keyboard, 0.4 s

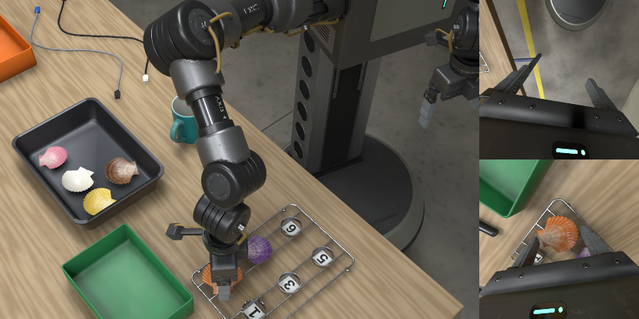R -40 1073 583, -2 100 2, -8 -2 100, 81. L 411 918 857, 0 100 0, 91 0 41, 110. Base. Camera 1111, -1 78 63, 100 1 0

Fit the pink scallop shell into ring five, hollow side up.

R> a1 r10 w1
